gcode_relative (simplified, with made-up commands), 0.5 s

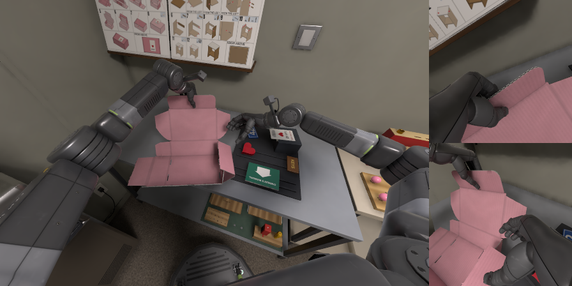R 501 -190 977, -10 72 -69, 99 8 -7, 80, tips 15 -1 124, 21 94 125, 4 94 125, -12 95 121, -28 96 106. L 681 -50 1020, 5 -16 -99, -96 28 -9, 0, tips 16 -41 124, 21 -53 125, 4 -52 125, -13 -50 122, -27 -49 108. Base. Head -12 44. Camera 93 -20 1382, 67 -15 -73, -21 -98 1

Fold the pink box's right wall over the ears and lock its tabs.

T1 G91 G1 X-11.8 Y68.6 Z-4.1 A-15.1 B-5.9 C14.1 S79.6
